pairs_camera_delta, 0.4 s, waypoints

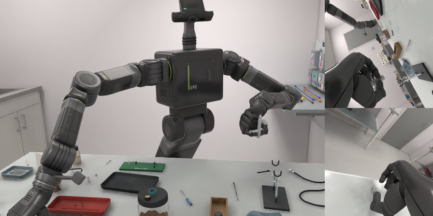R -318 338 722, 1 98 19, -58 16 -80, 13, tips 17 28 107, 17 66 108, 6 44 74, -10 40 66, -21 39 60. L 335 94 1023, 20 50 -84, 98 -9 18, 0, tips 18 -36 106, 19 -55 108, 7 -45 62, -11 -43 55, -23 -42 51. Base. Camera 502, -4 -97 -24

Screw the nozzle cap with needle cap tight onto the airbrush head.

R: position x=+0 y=+13 z=+6 rotation rx=+0.1 ry=+3.3 rz=+1.2 grip=+1 thumb thumb_x=+0 thumb_y=+0 thumb_z=+0 index index_x=+0 index_y=+0 index_z=+0 middle middle_x=+0 middle_y=+0 middle_z=+0 ring ring_x=+0 ring_y=+0 ring_z=+0 little little_x=+0 little_y=+0 little_z=+0 | L: position x=+0 y=+0 z=+0 thumb thumb_x=+3 thumb_y=-20 thumb_z=-14 index index_x=+5 index_y=+19 index_z=-15 middle middle_x=+0 middle_y=+0 middle_z=-1 ring ring_x=+0 ring_y=+0 ring_z=+0 little little_x=+1 little_y=+0 little_z=-1 | base forward=+0 left=+0 turn_left=+0.0
